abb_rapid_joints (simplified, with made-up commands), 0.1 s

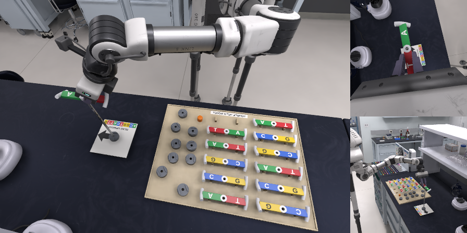R joints -16 104 82 83 63 67 24, 737 -386 284, -2 -57 -82, -100 2 1, 19. Torso joints 676. Base. Camera 1009 -79 668, -52 -14 -84, -17 98 -6
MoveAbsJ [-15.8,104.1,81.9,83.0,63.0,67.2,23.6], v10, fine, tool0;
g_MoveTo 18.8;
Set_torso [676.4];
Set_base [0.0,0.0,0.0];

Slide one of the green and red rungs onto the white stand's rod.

MoveAbsJ [-16.0,103.3,82.6,83.8,63.7,66.2,23.5], v60, fine, tool0;
g_MoveTo 8.9;
